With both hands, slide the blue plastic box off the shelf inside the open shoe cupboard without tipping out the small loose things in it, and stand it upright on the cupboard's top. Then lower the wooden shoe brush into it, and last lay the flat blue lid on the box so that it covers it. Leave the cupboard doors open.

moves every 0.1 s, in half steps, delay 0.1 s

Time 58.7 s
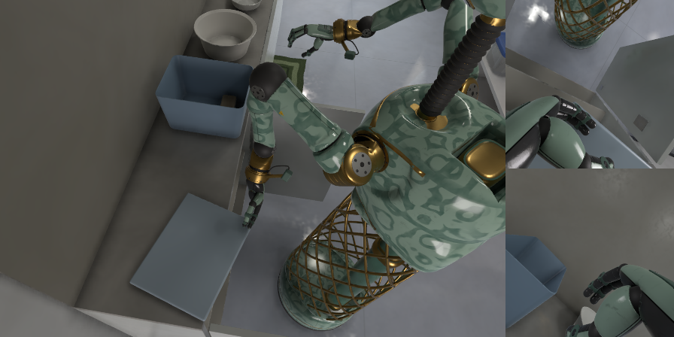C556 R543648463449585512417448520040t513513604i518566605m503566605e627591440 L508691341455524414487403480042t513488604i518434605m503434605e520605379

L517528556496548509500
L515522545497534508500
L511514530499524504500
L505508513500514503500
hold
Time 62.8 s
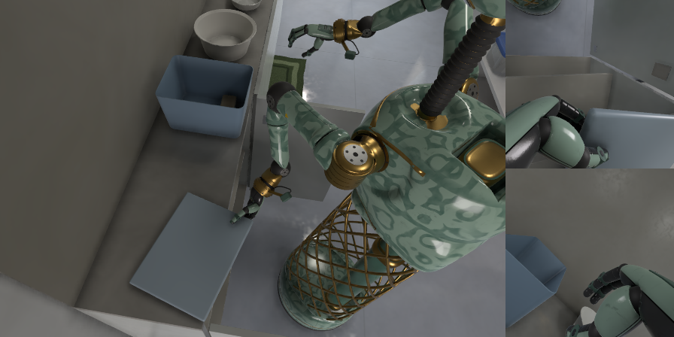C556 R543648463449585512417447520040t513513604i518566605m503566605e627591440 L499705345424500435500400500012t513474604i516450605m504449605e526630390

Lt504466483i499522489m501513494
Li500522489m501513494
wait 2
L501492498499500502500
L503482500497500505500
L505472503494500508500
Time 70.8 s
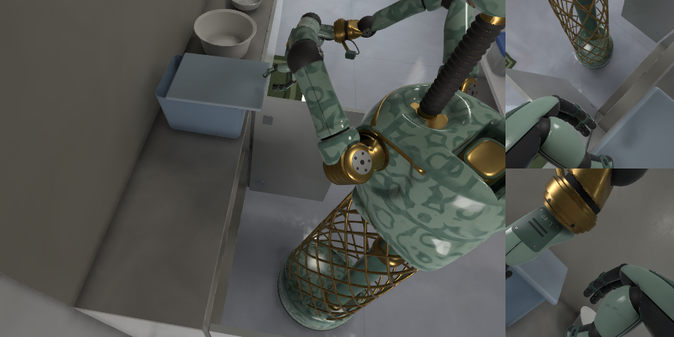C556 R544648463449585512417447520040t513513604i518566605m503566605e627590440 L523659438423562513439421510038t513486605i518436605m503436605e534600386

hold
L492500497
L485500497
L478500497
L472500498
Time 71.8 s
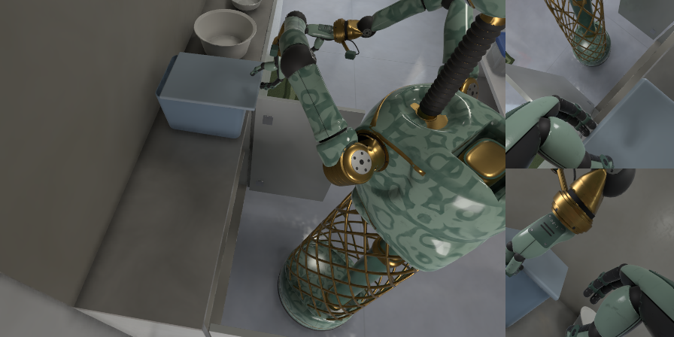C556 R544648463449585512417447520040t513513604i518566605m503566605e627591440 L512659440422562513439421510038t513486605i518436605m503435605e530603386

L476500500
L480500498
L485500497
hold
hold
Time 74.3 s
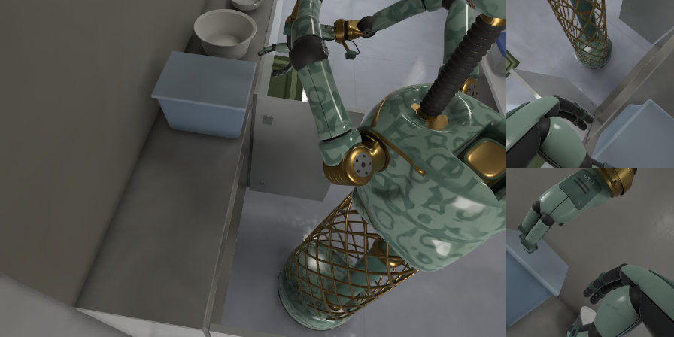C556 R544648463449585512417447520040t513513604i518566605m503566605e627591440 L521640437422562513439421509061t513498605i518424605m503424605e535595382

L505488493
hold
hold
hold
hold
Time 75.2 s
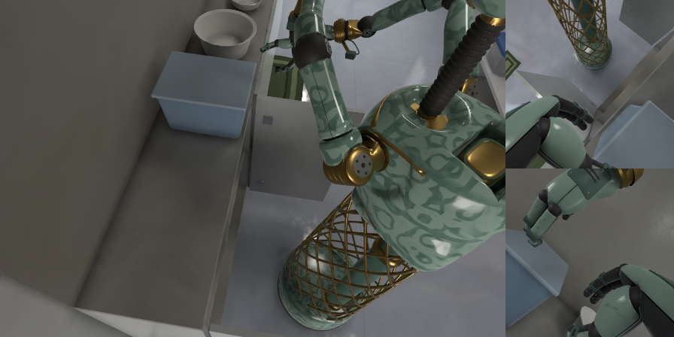C556 R544648463449585512417447520040t513513604i518566605m503566605e627591440 L521639437422562513439421510061t513498605i518424605m503424605e536594382

done
